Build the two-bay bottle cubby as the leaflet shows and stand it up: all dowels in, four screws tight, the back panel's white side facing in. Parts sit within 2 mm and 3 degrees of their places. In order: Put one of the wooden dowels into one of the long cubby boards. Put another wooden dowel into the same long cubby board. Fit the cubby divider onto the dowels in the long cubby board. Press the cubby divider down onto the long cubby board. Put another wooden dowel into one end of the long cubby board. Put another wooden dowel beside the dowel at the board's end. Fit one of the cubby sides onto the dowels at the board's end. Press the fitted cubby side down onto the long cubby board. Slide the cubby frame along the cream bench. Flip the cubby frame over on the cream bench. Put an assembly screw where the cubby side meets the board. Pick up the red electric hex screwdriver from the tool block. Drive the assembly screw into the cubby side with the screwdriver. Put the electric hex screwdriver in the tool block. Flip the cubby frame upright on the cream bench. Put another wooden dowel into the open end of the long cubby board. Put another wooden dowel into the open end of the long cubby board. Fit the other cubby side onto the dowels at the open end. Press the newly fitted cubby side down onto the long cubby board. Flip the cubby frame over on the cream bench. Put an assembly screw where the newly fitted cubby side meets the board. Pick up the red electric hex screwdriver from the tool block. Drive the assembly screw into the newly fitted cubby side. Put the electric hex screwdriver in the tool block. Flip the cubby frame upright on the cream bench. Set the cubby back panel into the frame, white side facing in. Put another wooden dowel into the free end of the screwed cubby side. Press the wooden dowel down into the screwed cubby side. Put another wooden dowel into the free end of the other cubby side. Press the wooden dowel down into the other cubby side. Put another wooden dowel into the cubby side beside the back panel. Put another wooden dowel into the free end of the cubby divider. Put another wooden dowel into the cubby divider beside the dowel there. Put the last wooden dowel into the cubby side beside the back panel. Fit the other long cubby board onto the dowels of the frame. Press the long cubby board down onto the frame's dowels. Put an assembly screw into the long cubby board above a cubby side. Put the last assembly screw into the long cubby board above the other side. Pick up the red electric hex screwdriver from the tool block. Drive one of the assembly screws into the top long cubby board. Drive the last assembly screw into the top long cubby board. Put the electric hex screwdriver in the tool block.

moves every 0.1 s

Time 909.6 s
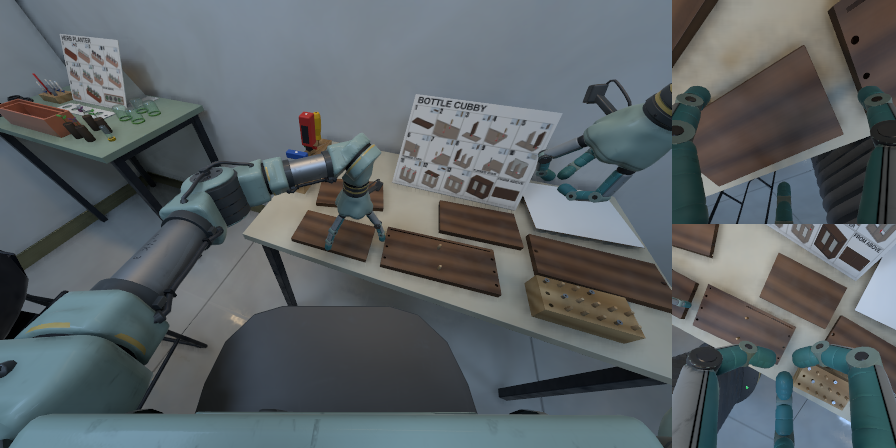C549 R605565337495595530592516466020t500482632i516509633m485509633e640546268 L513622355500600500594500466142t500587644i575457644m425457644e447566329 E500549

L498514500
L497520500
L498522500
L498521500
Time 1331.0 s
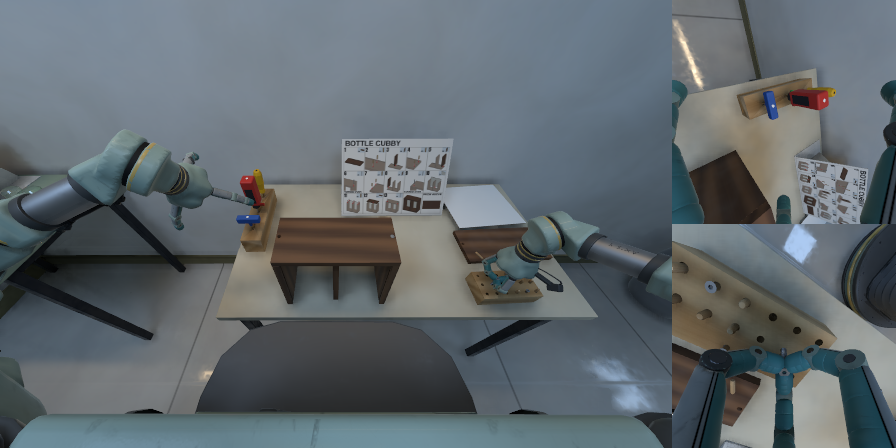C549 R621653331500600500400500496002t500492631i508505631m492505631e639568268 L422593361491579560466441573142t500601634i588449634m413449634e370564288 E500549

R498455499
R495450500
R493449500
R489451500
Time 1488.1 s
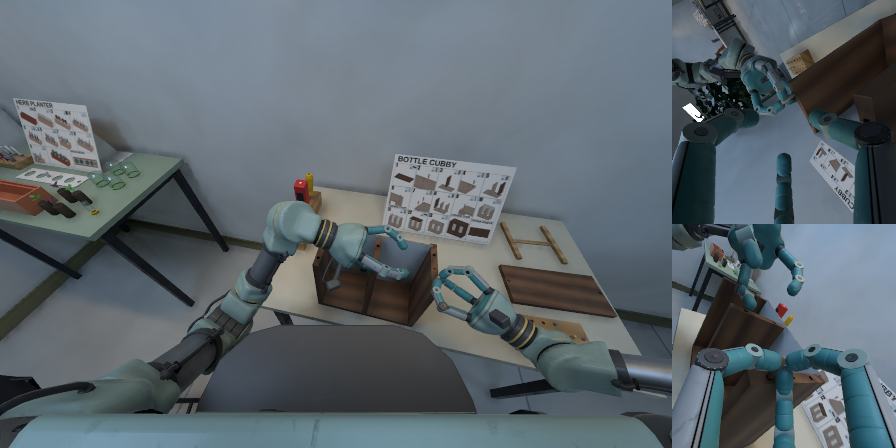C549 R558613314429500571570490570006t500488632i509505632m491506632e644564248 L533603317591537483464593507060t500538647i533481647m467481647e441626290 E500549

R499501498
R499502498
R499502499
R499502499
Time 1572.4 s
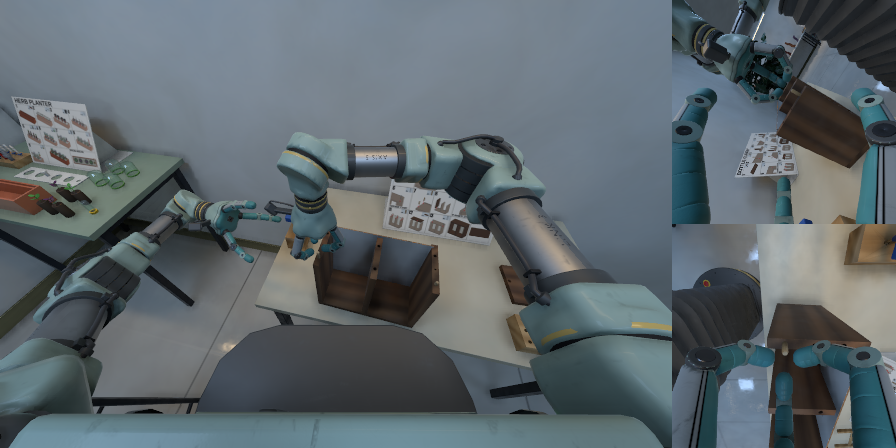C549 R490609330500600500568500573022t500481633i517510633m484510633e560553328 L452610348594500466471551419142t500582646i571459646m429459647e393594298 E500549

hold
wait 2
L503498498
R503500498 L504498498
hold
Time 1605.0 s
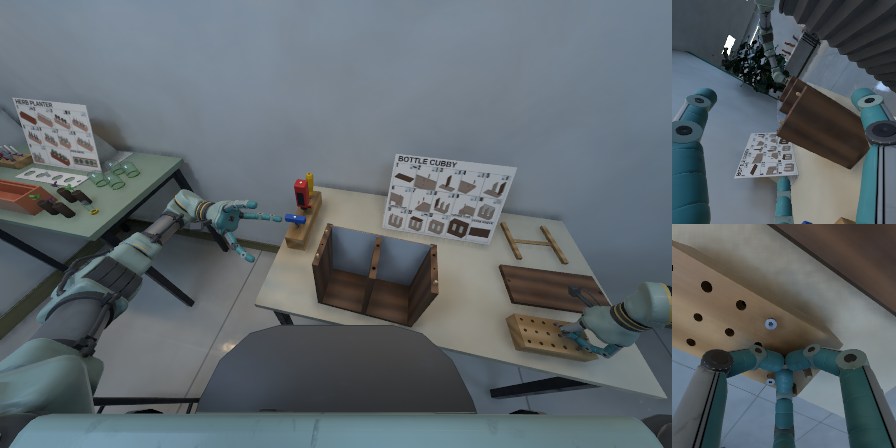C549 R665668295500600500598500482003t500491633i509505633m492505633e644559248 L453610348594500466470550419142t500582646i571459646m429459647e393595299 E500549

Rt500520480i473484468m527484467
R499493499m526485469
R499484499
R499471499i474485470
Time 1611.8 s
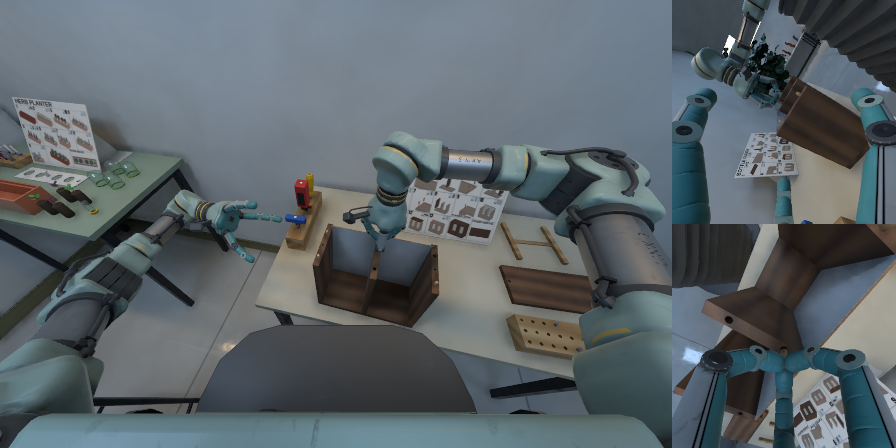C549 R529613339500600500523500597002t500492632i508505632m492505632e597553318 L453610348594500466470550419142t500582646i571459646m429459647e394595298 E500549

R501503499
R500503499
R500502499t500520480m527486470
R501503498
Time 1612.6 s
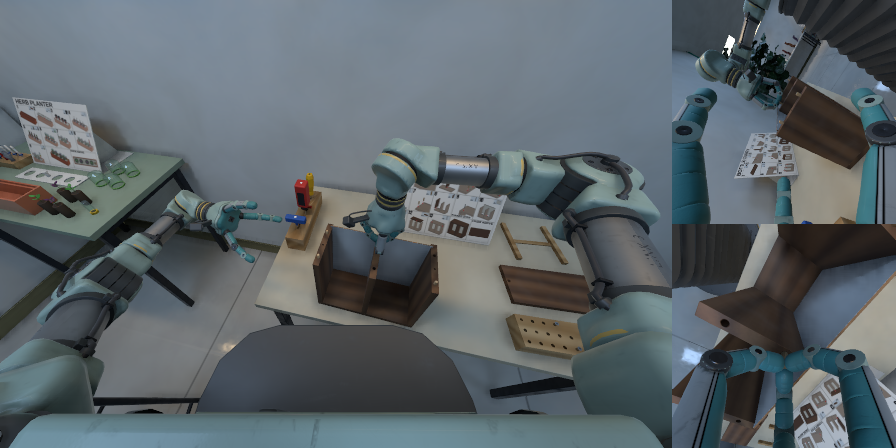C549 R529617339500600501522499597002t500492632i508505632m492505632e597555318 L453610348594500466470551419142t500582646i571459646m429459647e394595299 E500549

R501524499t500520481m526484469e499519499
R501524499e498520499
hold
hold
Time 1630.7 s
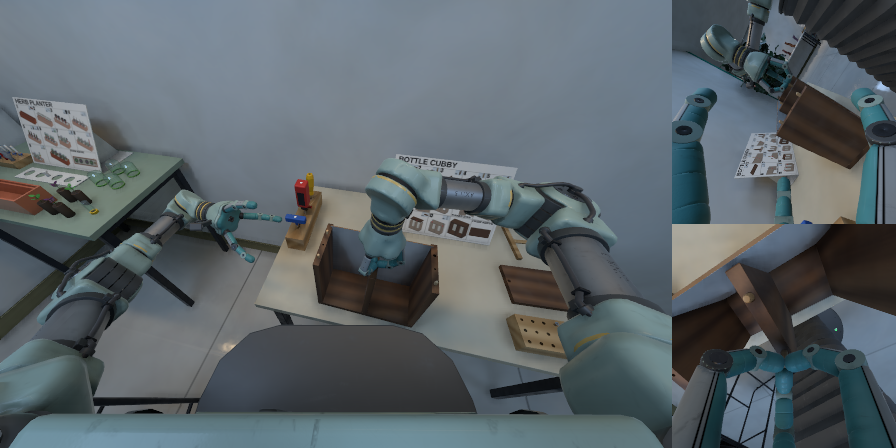C549 R525615322500600501529501404002t500492632i508505632m492505632e594569318 L453610348594500466471551419142t500582646i571459646m429459647e394595299 E500549

R501525499
R501525499t500520481i474485470
R501523499
R501520499t500520482m526484471
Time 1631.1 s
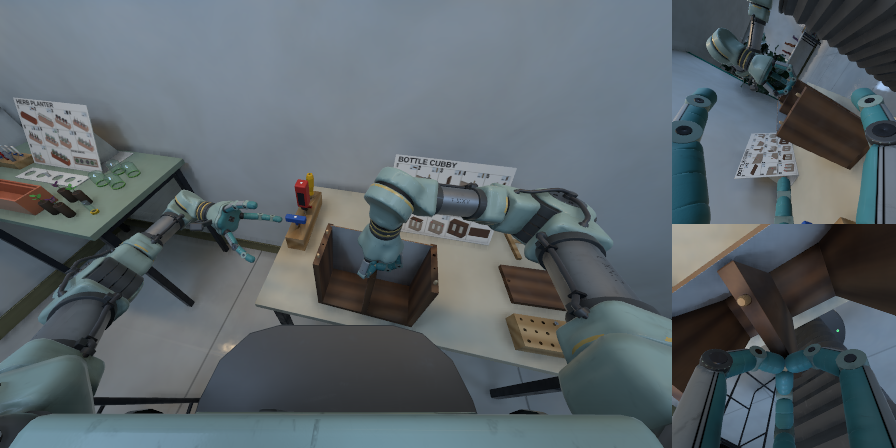C549 R524619323499600501529501404003t500492630i509506630m492505631e594571318 L453610348594500466471551419142t500582646i571459646m429459647e394595300 E500549

Rt500520484i474484473m526484472
hold
hold
R502509499
R502504498
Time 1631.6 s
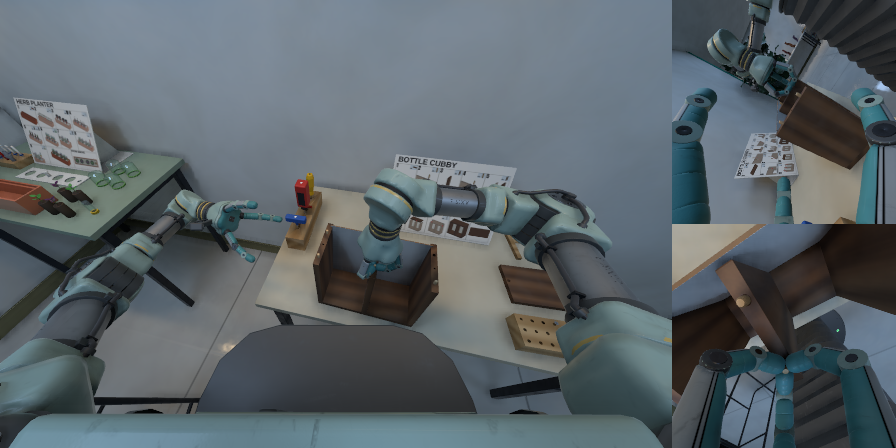C549 R524620323499600501529501404003t500492630i509506631m492505630e594572318 L453610348594500466470551419142t500582646i571459646m429459647e394595300 E500549

R502499499e498502500
R502496499t500515488i478487480m521487480
R502495499t500505496i491495494m508495494
Rt500499499i500500499m500500499
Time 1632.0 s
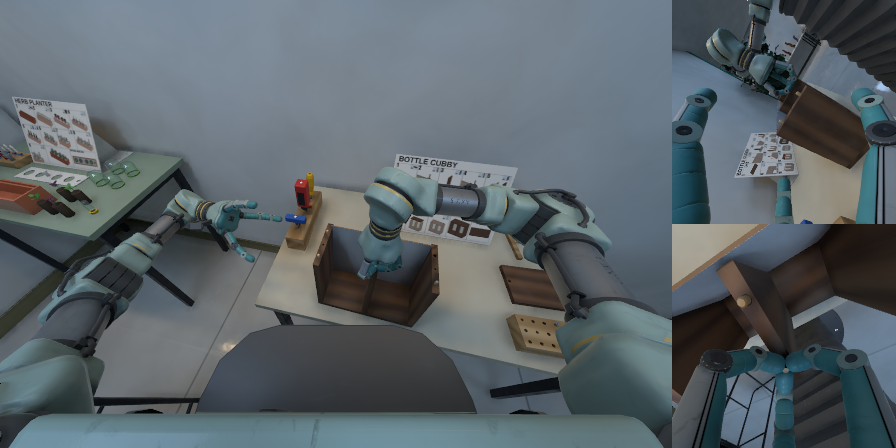C549 R525619322500600500529500404003t500492631i509506632m492505632e594571317 L453610348594500466470550419142t500582646i571459646m429459647e394595299 E500549

R501496498t500497499i502501499m499501499
Rt500496500i503501499m498502499
Rt500496500i504502499m497502499
Rt500494501i504502500m495503500
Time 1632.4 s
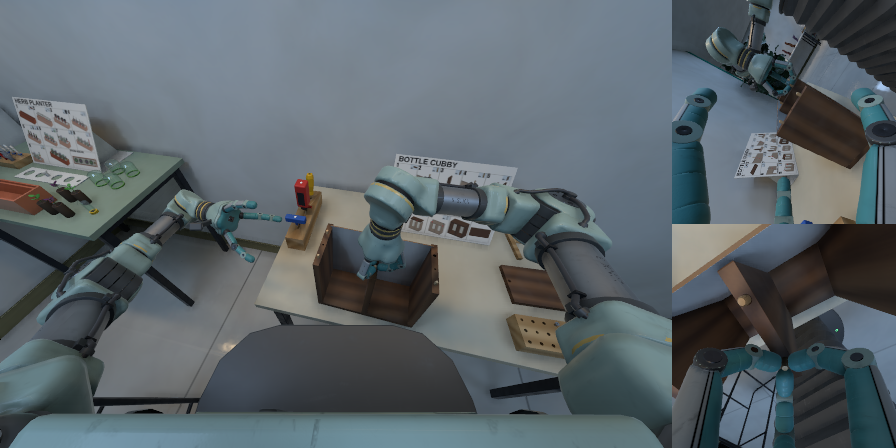C549 R525618322500600500529500404010t500488630i512507631m489507631e594571317 L453610348594500466470550419142t500582646i571459646m429459647e394595298 E500549

R501499499t500495501i504502501m495502501
Rt500496502i502501502
Rm498501501
R501497499i501500501
R501485499m499500501
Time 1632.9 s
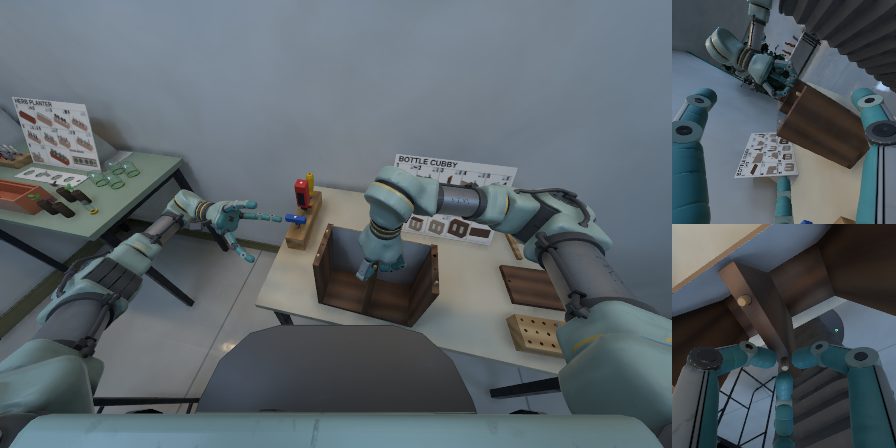C549 R525618322500600500529500404019t500483632i515509633m485509632e594571317 L453610348594500466470550419142t500582646i571459646m429459647e394595298 E500549

R502472499500499500500
R504461498500498500500
R509458496500497500500
R519463494500496500500
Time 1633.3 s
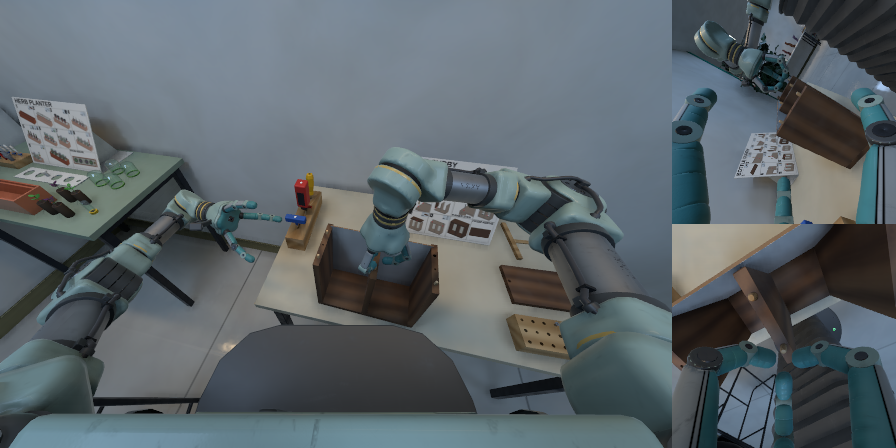C549 R525609322500600500531500405019t500482633i515509633m484509633e594564318 L453610348594500466470550419142t500582646i571459646m429459647e394595298 E500549

R529471492500495500500
R537481490500494500500
R542488489500494500500
R544494489500494500500
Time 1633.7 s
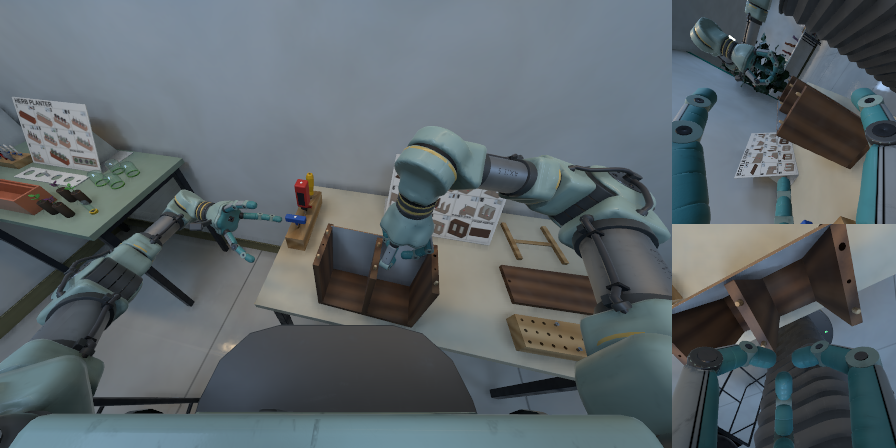C549 R535602320500600501536501407019t500482633i515509633m484509633e603558314 L453610348594500466470550419142t500582646i571459646m429459647e394595298 E500549

R545498489500495500500e542499470
R546502488499495500500
R548504487500495500500
R551506487500495500500
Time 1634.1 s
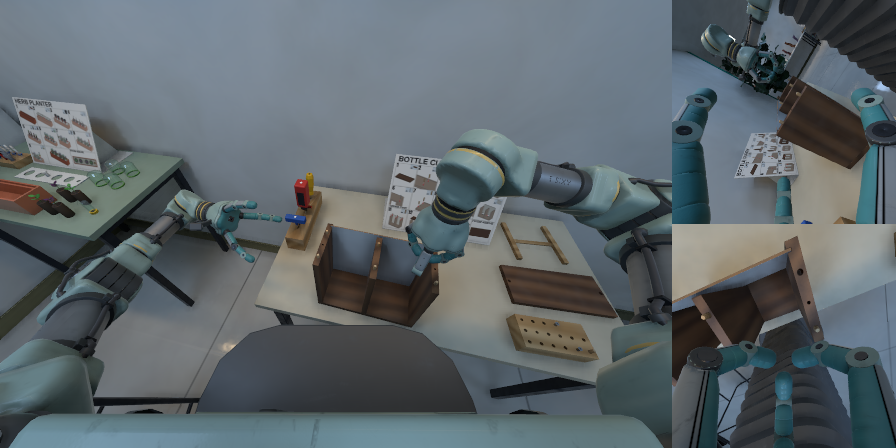C549 R549602316500600500541500409019t500482633i515509633m484509633e617558304 L453610348594500466470550419142t500582646i571459646m429459647e394595298 E500549

R553507486500495500500
R551509486500495499500
R549510487500495499500
R548511488500495499500
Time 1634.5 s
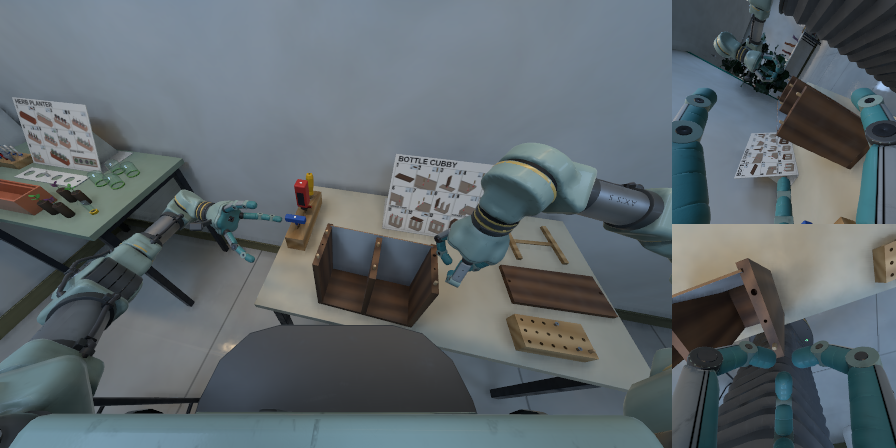C549 R565605312500600501546501411019t500482633i515509633m484509633e630557288 L453610348594500466470550419142t500582646i571459646m429459647e393595299 E500549

R550512487500496500500
R552513487500496500500
R553514486500496500500
R551514487500495500500
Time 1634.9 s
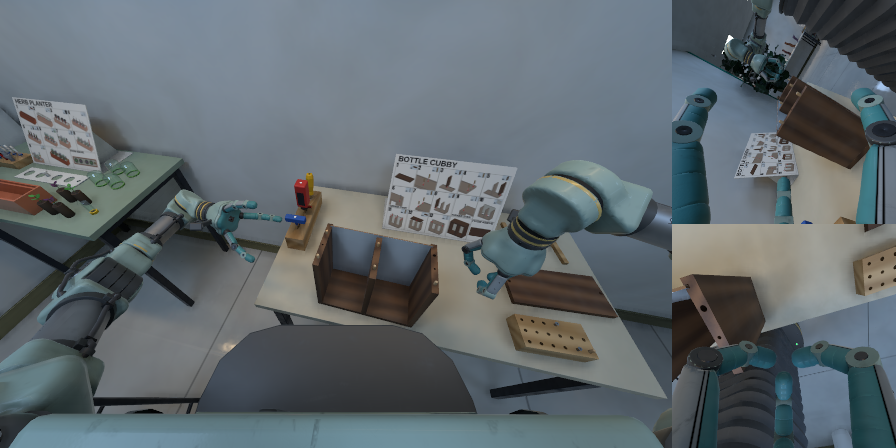C549 R581609309500600500550500414019t500482633i515509633m484509633e640556270 L453610348594500466470550419142t500582646i571459646m429459647e394595299 E500549

R548514487500495500500
R550515487500495499500
R552517487500495499500
R551517486500496499500
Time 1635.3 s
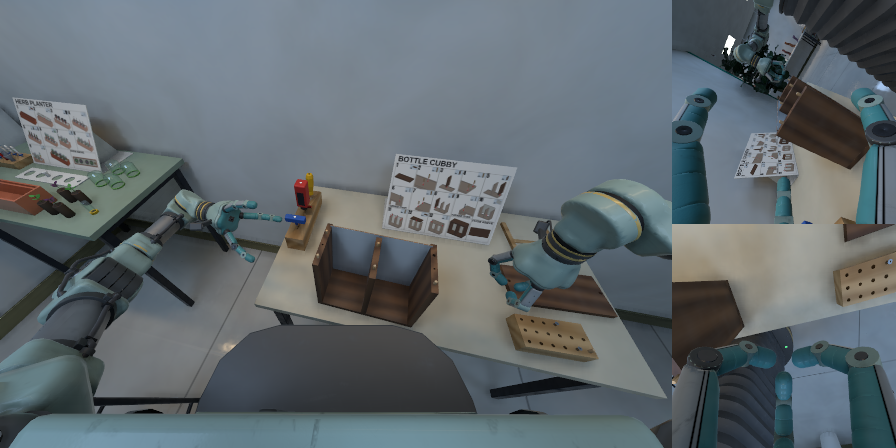C549 R597614305500600500555500417019t500482633i515509633m484509633e644554253 L453610348594500466470550419142t500582646i571459646m429459647e394595299 E500549

R549516487500496500500
R549517487501496500500
R551519487501495500500
R550520487501495500500
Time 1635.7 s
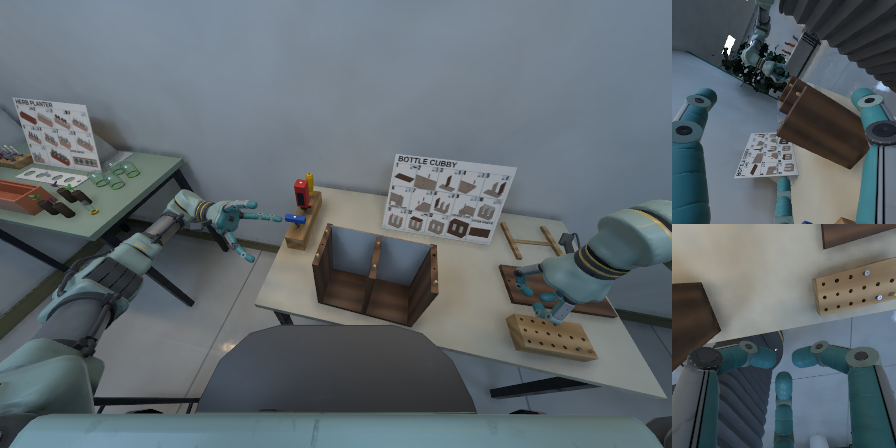C549 R612620301499600500559500419019t500482633i515509633m484509633e646550240 L453610348594500466470550419142t500582646i571459646m429459647e393595299 E500549

R549520487500495499500
R547519487500496499500
R547520488500496499500
R548521487500496500500
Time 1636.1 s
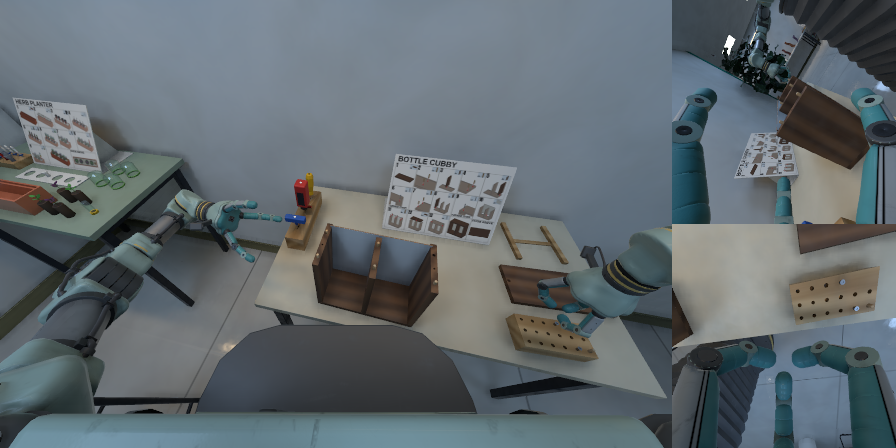C549 R627627297500600500563500422019t500482633i515509633m484509633e645547232 L453610348594500466470550419142t500582646i571459646m429459647e394595299 E500549

R549523487500495500500
R547523487500495499500
R543522488501496499500
R542523489501496499500
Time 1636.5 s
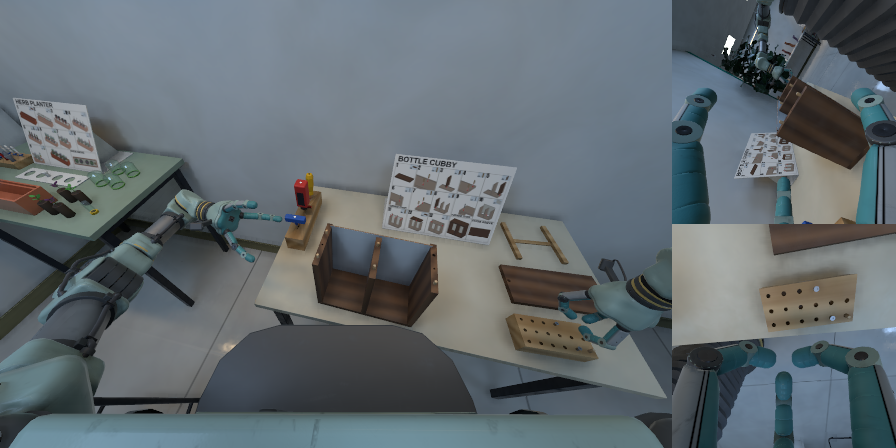C549 R642634294500600500567500426019t500483633i515509633m484509633e645546230 L453610348594500466470550419142t500582646i571459646m429459647e393595299 E500549

R543524489501496500500
R543526488500495500500
R542527488500495499500
R539528490500495499500
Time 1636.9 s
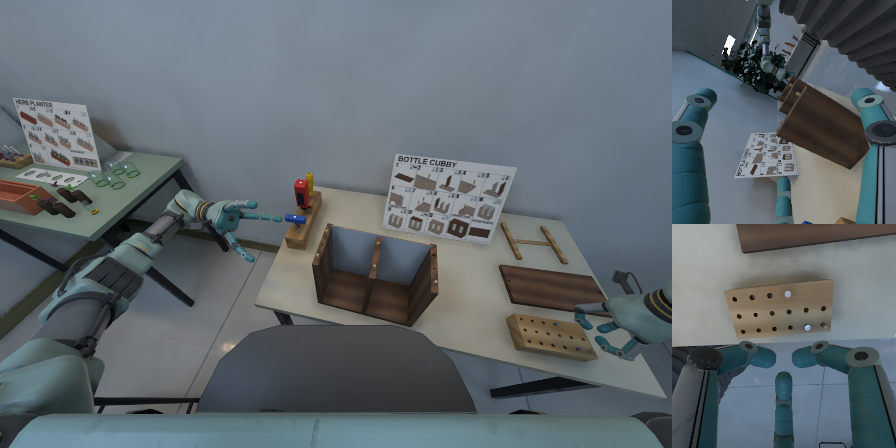C549 R656643290499600500570500429019t500483633i515509633m484509633e645547231 L453610348594500466470550419142t500582646i571459646m429459647e393595299 E500549

R536528490500495499500
R533529491500495499500
R529531492500495499500
R524533493501495499500
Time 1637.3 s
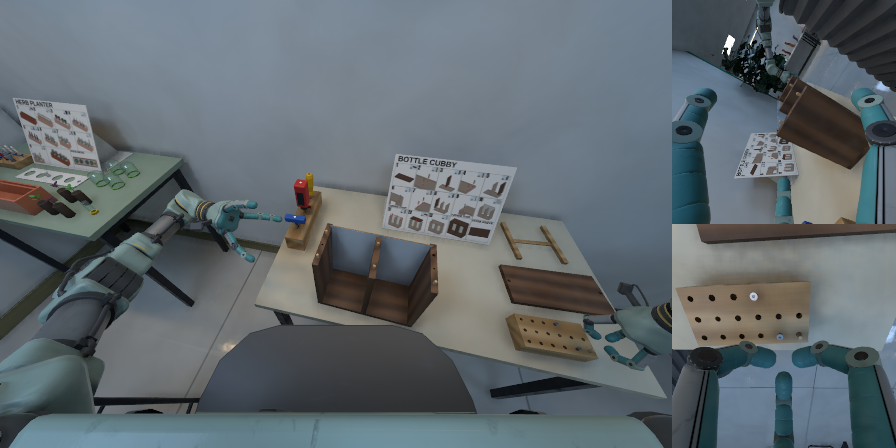C549 R667653288500600500574500433019t500483633i515509633m484509633e645551236 L452610348594500466470550419142t500582646i571459646m429459647e393595299 E500549

R518532495501496499500
R512523496
R506512497500498499500
hold
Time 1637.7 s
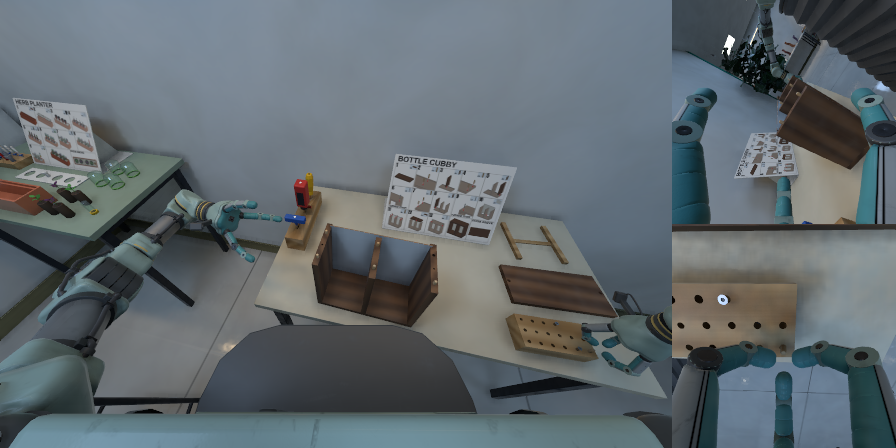C549 R672661286500600500576500435019t500482633i515509633m484509633e645555240 L452610348594500466470550419142t500582646i571459646m429459647e393595299 E500549

hold
R499498499500500500500
hold
hold
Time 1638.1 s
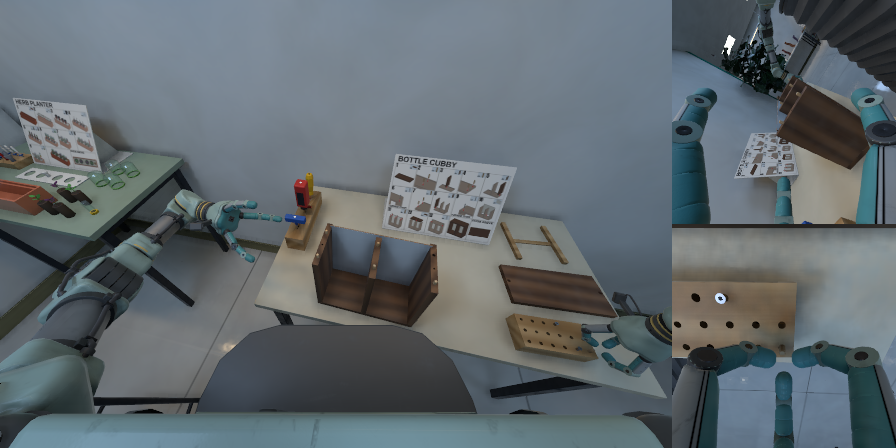C549 R672662286500600500577500436019t500482633i515509633m484509633e645555241 L452610348594500466470550419142t500582646i571459646m429459647e393595299 E500549

R498505499
R498510499
R497515498
R498515499
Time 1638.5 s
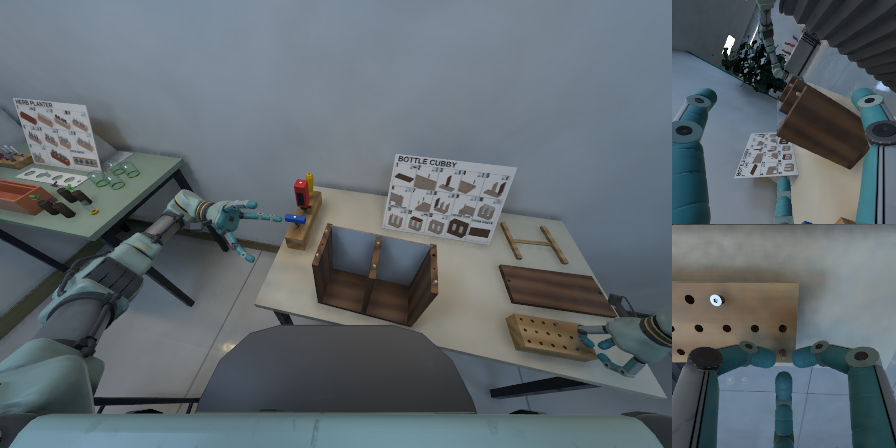C549 R671665286500600500577500436019t500482633i515509633m484509633e645557242 L452610348594500466470550419142t500582646i571459646m429459647e393595299 E500549

R498511499
R499505499501501500500
R499501499
hold
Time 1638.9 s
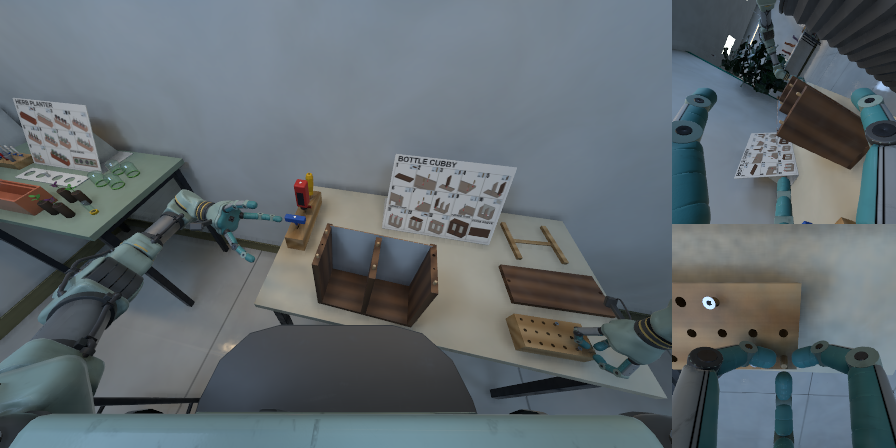C549 R671667286500600500576500435019t500483633i515509633m484509633e645558243 L452610348594500466470550419142t500582646i571459646m429459647e393595299 E500549

R499499499500500500500
Rt500504500i496498500m504498500
Rt500505500
R499498499t500505500i496498500m504498500
Rt500504500i495498500m504498500
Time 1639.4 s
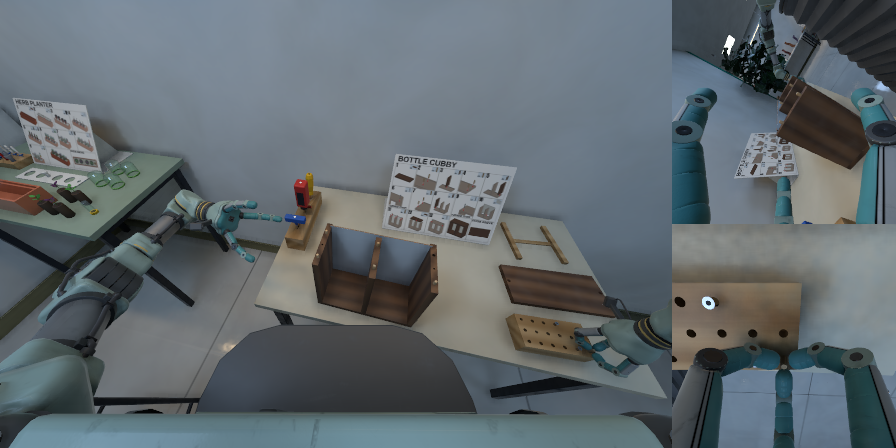C549 R671668286500600500576500435011t500487633i512507633m488507633e645558244 L452610348594500466470550419142t500582646i571459646m429459647e393595299 E500549

Rt500504500i496498500m504498500
Rt500504500i496497500m504497500
Rt500505500i496497500m504497500
Rt500500499i499499499m501499499
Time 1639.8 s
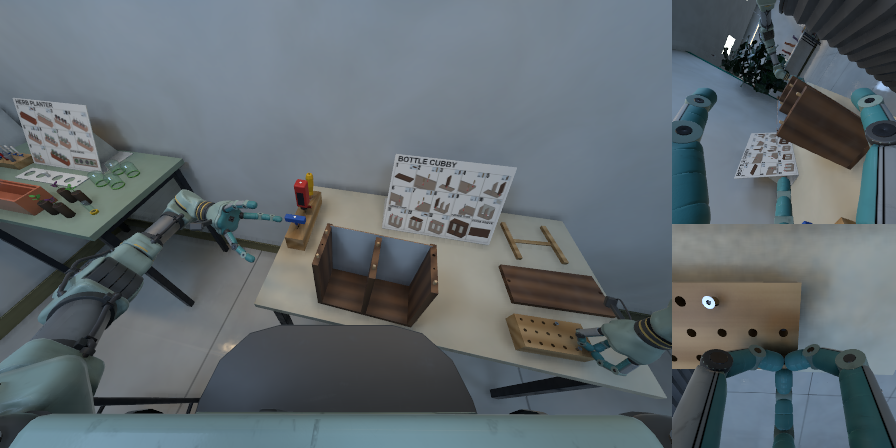C549 R671667286500600500576500435003t500491633i508505633m491505633e645558244 L452610348594500466470550419142t500582646i571459646m429459647e393595299 E500549

Rt500508493i488493489m512493489
Rt500516485i479488477m521488477
R499497499t500521480i473485468m527485468
R499489499t500521481m526485469
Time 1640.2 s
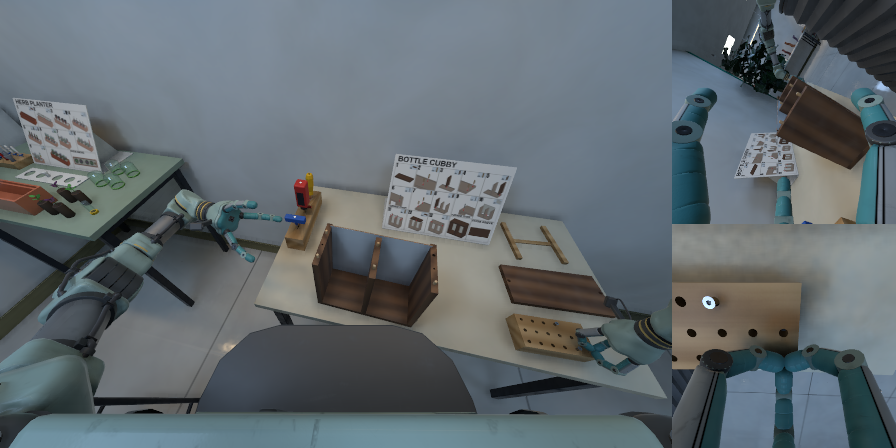C549 R671667286500600500576500435002t500492632i508505632m492505632e645558243 L452610348594500466470550419142t500582646i571459646m429459647e393595299 E500549

R499478499
R498466500
R497458500
R492456502
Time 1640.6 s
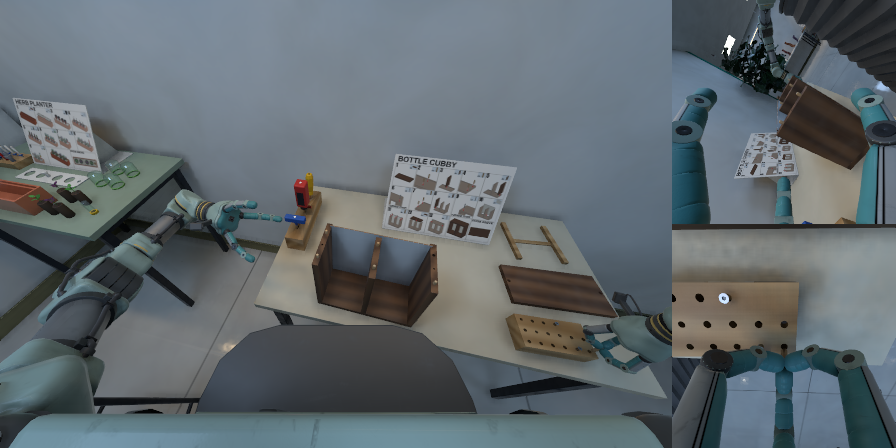C549 R671659286500600500576500435002t500492632i508505632m492505632e645554239 L452610348594500466470550419142t500582646i571459646m429459647e393595299 E500549

R487458504
R480461507e500489482 Le502499502
R474464509
R469467512500501501500
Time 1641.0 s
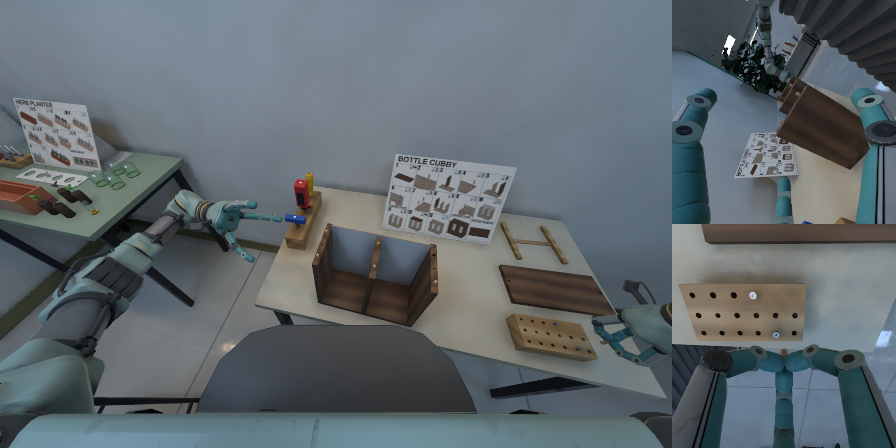C549 R666647289500600500576500435002t500492632i508505632m492505632e645549233 L452610348594500466470550419142t500582646i571459646m429459647e393595299 E500549

R465469513
R462471514
R460472515
R458473516
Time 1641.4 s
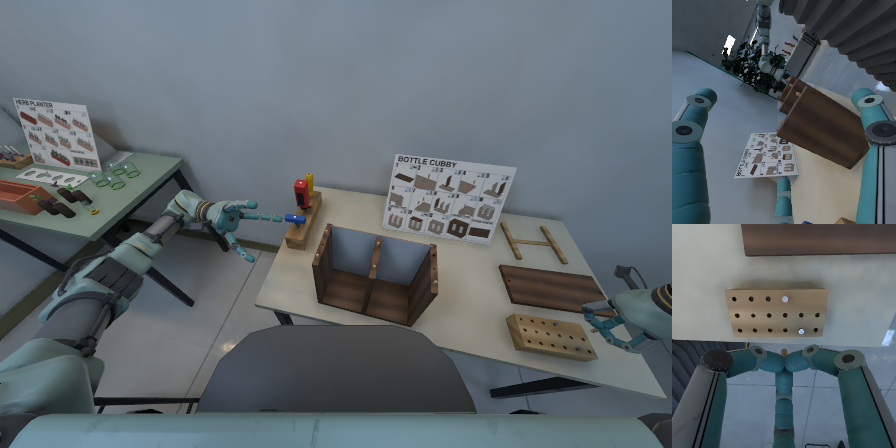C549 R655638293499600500576501435002t500492632i508505632m492505632e645547230 L452610348594500466470550419142t500582646i571459646m429459647e393595299 E500549

R457475516500501500500
R457477516
R458479516
R458480516
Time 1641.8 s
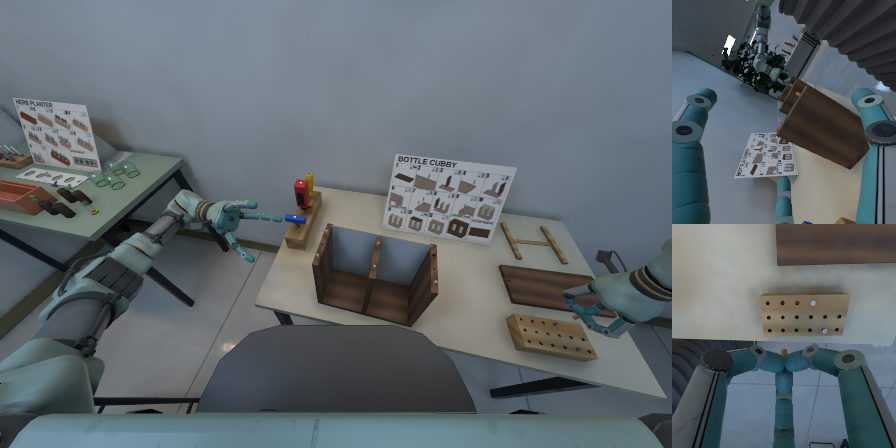C549 R642631299500600500575501434002t500492632i508505632m492505632e645547232 L453610348594500466470550419142t500582646i571459646m429459647e394595299 E500549

R457480516
R454480517
R452480518500501500500
R451480519
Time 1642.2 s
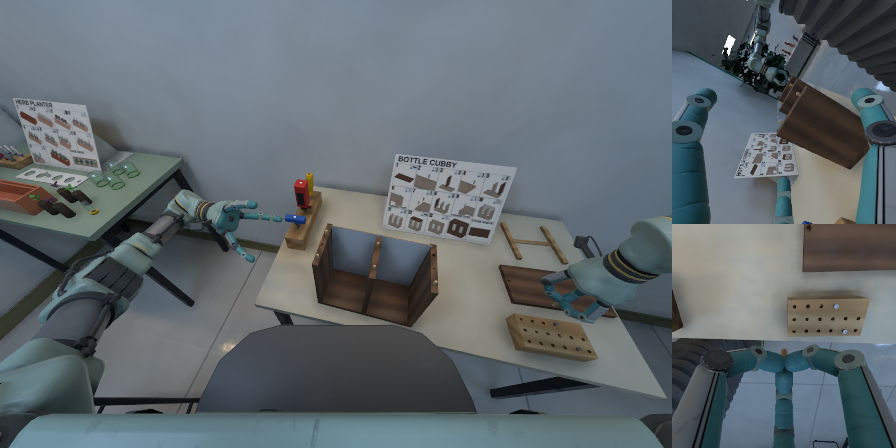C549 R628625304500600500575500434002t500492632i508505632m492505632e646549237 L453610348594500466470550419142t500582646i571459646m429459647e393595299 E500549

R452481518
R454483517
R456484516
R455485517
